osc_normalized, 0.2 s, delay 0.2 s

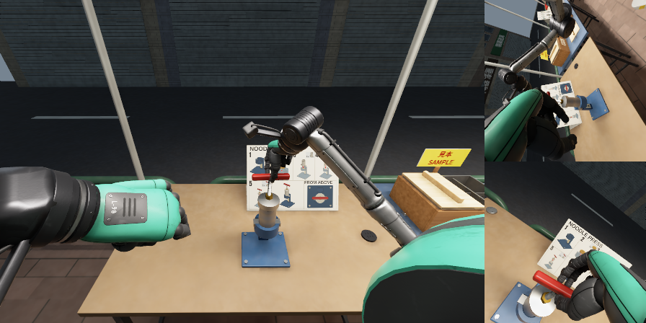R 465 -368 354, 5 8 -100, 88 -48 1, 17, tips 15 30 124, 24 63 125, 6 63 126, -10 40 64, -21 39 58. L 324 -50 434, 48 -14 -86, 27 96 -1, 11, tips 15 -28 124, 15 -65 125, 6 -43 74, -10 -40 66, -21 -39 60. Base. Head -30 31. Camera 79 -45 700, 74 -43 -52, -50 -86 0

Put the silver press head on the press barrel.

[-0.001, 0.000, 0.008, 0.001, -0.003, -0.372, 0.70, 0.000, 0.000, 0.000, 0.001, -0.014, 0.000, 0.000, 0.000, 0.000, 0.000, 0.000, 0.000, 0.000, 0.000, 0.000, 0.000, 0.000, 0.000, 0.000, 0.000, 0.000, 0.76, 0.000, 0.000, 0.000, 0.000, 0.000, 0.000, 0.000, 0.000, 0.000, 0.000, 0.000, 0.000, 0.000, 0.000, 0.000, 0.000, 0.000, 0.000, 0.000, 0.000]
